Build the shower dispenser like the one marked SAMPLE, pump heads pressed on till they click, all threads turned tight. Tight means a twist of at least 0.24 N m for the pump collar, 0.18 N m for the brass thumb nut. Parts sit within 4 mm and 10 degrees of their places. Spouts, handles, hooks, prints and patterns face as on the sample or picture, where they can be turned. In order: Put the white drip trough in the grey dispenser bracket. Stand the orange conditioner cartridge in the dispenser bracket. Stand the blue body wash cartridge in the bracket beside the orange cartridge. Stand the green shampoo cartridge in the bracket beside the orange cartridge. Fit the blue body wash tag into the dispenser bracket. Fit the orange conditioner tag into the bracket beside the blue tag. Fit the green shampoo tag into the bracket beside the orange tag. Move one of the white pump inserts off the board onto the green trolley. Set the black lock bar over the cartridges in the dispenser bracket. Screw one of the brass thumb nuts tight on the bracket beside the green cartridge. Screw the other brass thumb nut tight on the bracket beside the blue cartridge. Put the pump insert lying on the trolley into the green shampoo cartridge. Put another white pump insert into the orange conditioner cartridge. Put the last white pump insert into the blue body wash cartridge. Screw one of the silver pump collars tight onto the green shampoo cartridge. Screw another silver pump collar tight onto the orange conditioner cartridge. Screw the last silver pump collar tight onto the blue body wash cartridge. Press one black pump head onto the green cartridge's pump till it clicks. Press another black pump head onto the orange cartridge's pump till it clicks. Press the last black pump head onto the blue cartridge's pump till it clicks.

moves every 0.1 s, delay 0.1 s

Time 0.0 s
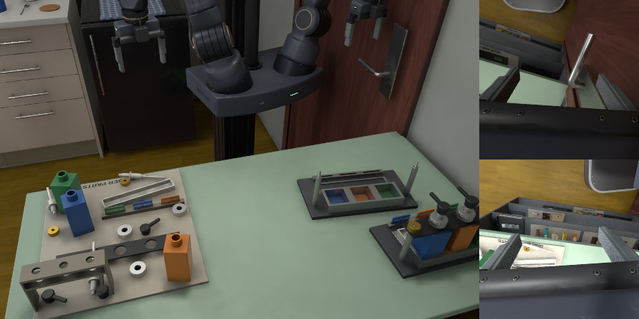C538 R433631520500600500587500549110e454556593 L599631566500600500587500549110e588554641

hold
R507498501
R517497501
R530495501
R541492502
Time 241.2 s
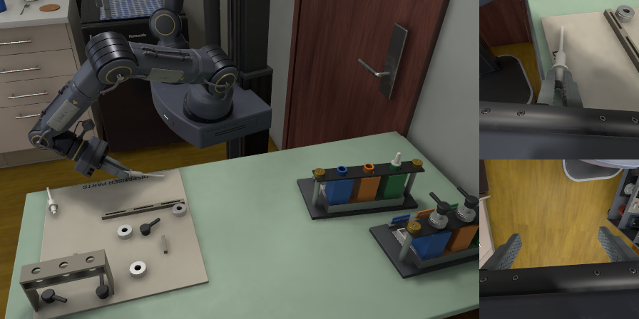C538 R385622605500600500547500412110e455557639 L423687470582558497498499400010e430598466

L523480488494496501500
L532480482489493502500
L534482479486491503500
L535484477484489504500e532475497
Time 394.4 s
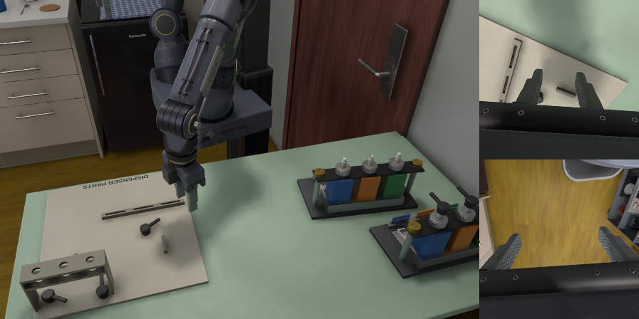C538 R385622605500600500547500412110e455556639 L465674424500600500562500421046e495566473

L451515490500488501500
L461514493500491501500
L474511496
L487506498499498500500
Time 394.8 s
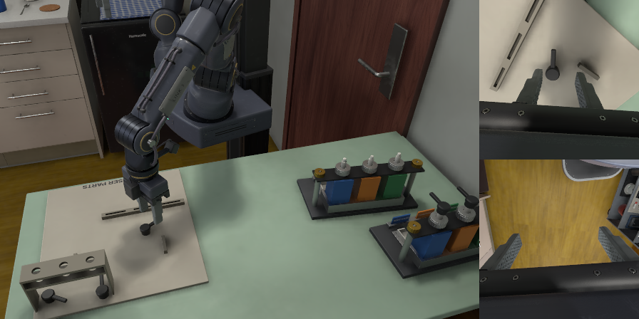C538 R385622605500600500547500412110e455556639 L446680420500600500572500431046e487572464

hold
hold
L501499501
hold
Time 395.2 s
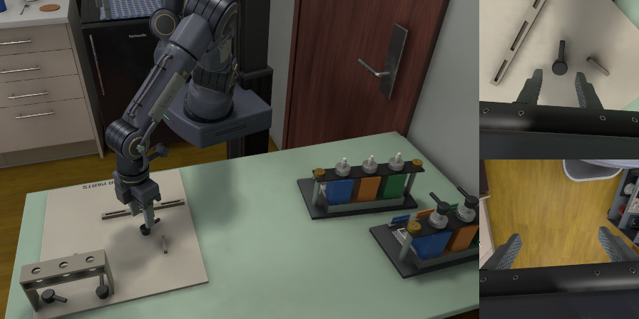C538 R385622605500600500547500412110e455556639 L444682419500600499573500432046e486573463

hold
hold
L501499501
hold
L501499501
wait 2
L501506501
L501513500
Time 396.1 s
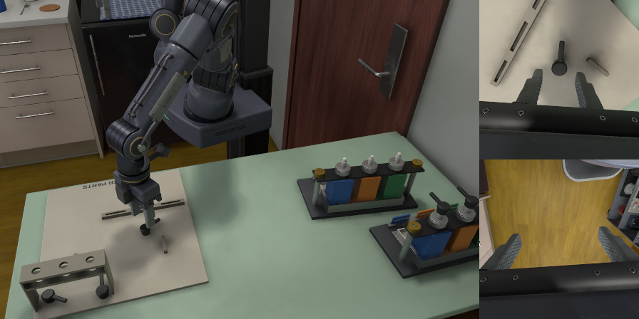C538 R385622605500600500547500412110e455556639 L444682419500600499573500432046e486573463

L500519500e499511489
L500520500
L501516501
L501512501
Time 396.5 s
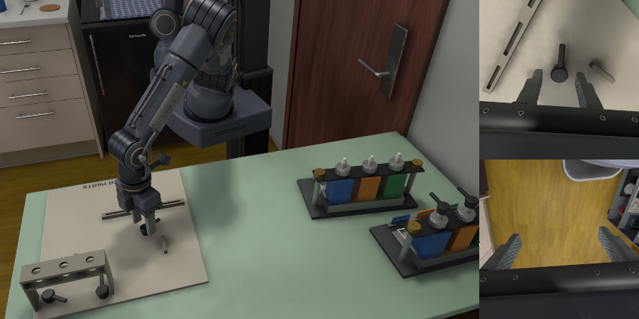C538 R385622605500600500547500412110e455556639 L444689419500600499573500432046e486577459

L500505501500500500500
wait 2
L501499501500500500460
L501499501500500500460
L500499501500500500460
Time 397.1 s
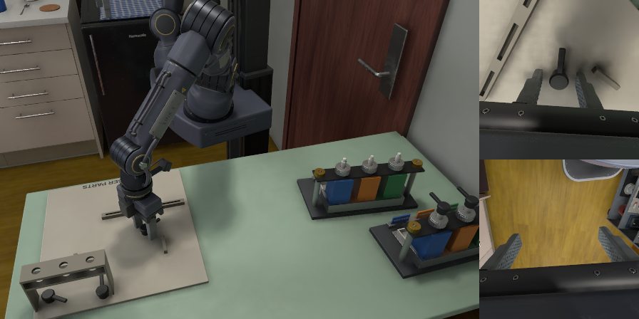C538 R385622605500600500547500412110e455556639 L444692419500600500573500432046e485578458

L500499501500500500460
L500499501500500500470
hold
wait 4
L501492501
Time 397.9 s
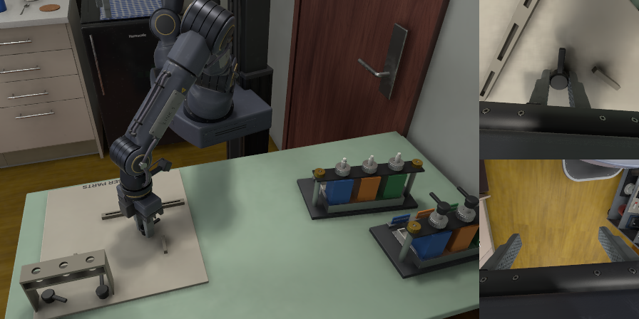C538 R385622605500600500547500412110e455556639 L444692419500600500573500432024e485578458

L504483501
L513476503500499500500
L525472506500497500500
L538471509500494500500
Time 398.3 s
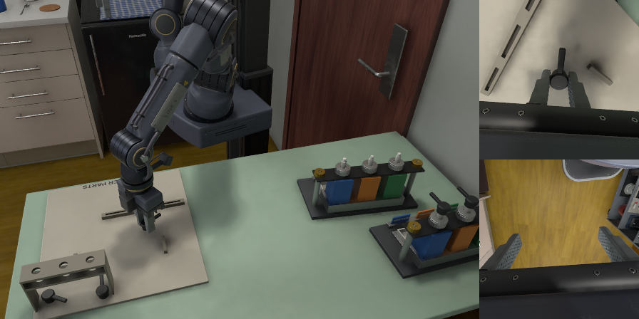C538 R385622605500600500547500412110e455556639 L448685420500600500574500433024e489572464

L547473510500492500500
L552476511500491500500
L553480511500491500500
L554482511500491500500
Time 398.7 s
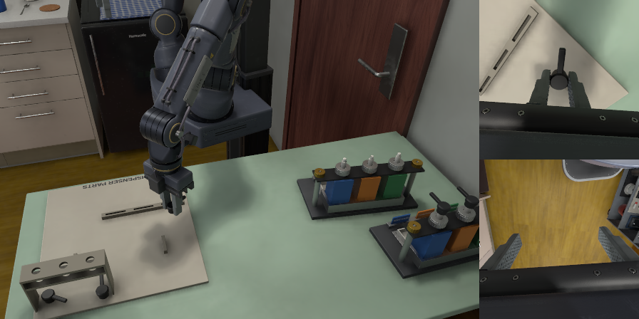C538 R385622605500600500547500412110e455556639 L467674424500600499581500442024e496563477

L554484511501491500500
L556484512501490499500
L555485512500490499500
L555484512500491500500
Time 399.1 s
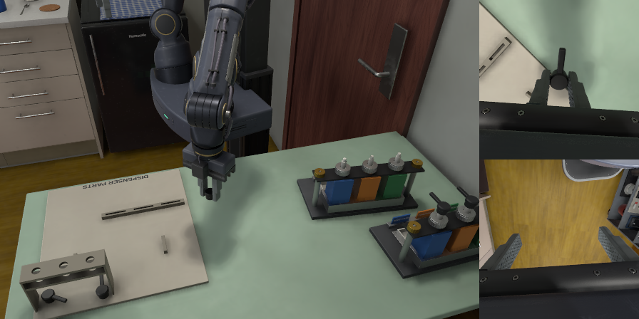C538 R385622605500600500547500412110e455556639 L490668428500600500588500453024e498557488

L553485511500491500500
L555485511500491499500
L555485512500491499500
L554485512500491500500
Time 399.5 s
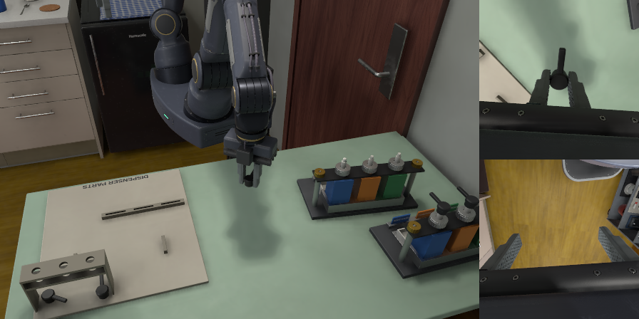C538 R385622605500600500547500412110e455556639 L513662433500600500594500465024e498555494

L555484511500490500500
L555485511500491500500
L553485511500491499500
L555485512500491499500
